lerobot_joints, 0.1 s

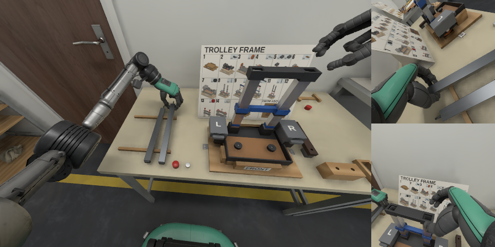R joints 123 91 -81 118 104 -58 43, 503 -275 1086, 15 57 -81, 99 -6 14, 44, tips 15 17 124, 24 76 125, 6 76 125, -10 40 66, -21 39 59. L joints 72 20 -35 61 76 -91 -66, 628 117 814, 2 0 -100, 0 100 0, 17, tips 15 -32 124, 23 -64 125, 6 -64 125, -10 -40 59, -21 -39 53. Torso joints 158. Base. Head 5 35. Camera 190 8 1195, 66 7 -75, 9 -100 -2
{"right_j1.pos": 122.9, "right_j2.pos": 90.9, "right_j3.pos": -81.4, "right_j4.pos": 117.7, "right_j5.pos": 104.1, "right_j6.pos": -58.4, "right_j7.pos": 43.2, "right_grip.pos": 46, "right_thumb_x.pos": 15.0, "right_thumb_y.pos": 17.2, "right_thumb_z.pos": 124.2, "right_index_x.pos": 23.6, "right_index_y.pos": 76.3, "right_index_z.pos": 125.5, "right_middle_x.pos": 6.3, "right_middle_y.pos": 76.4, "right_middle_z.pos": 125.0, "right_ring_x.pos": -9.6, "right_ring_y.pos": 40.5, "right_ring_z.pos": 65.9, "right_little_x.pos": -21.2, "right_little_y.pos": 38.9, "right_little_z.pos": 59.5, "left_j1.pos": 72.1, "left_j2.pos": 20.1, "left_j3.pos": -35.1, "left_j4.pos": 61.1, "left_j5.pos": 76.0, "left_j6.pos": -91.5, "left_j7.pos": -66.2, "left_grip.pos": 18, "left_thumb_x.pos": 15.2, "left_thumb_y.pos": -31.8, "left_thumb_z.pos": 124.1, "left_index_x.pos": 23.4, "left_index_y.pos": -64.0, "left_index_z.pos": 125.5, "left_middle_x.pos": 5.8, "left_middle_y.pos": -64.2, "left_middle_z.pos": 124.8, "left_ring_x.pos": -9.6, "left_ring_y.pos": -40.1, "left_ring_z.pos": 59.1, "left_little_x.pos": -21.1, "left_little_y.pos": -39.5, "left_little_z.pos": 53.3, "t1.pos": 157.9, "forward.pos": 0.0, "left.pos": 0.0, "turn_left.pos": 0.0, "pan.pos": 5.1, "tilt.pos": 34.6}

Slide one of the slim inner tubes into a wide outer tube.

{"right_j1.pos": 122.9, "right_j2.pos": 90.9, "right_j3.pos": -81.4, "right_j4.pos": 117.8, "right_j5.pos": 104.1, "right_j6.pos": -58.4, "right_j7.pos": 43.3, "right_grip.pos": 46, "right_thumb_x.pos": 14.8, "right_thumb_y.pos": 17.2, "right_thumb_z.pos": 124.2, "right_index_x.pos": 23.6, "right_index_y.pos": 75.8, "right_index_z.pos": 125.5, "right_middle_x.pos": 6.3, "right_middle_y.pos": 76.4, "right_middle_z.pos": 125.0, "right_ring_x.pos": -9.7, "right_ring_y.pos": 40.5, "right_ring_z.pos": 65.5, "right_little_x.pos": -21.0, "right_little_y.pos": 38.8, "right_little_z.pos": 59.5, "left_j1.pos": 70.1, "left_j2.pos": 23.9, "left_j3.pos": -33.1, "left_j4.pos": 73.1, "left_j5.pos": 75.6, "left_j6.pos": -91.1, "left_j7.pos": -62.2, "left_grip.pos": 3, "left_thumb_x.pos": 17.2, "left_thumb_y.pos": -53.3, "left_thumb_z.pos": 116.1, "left_index_x.pos": 21.9, "left_index_y.pos": -52.5, "left_index_z.pos": 121.4, "left_middle_x.pos": 5.8, "left_middle_y.pos": -53.2, "left_middle_z.pos": 120.8, "left_ring_x.pos": -10.0, "left_ring_y.pos": -41.0, "left_ring_z.pos": 57.4, "left_little_x.pos": -21.1, "left_little_y.pos": -40.4, "left_little_z.pos": 52.0, "t1.pos": 157.9, "forward.pos": -0.1, "left.pos": 0.2, "turn_left.pos": 0.0, "pan.pos": 5.1, "tilt.pos": 34.6}
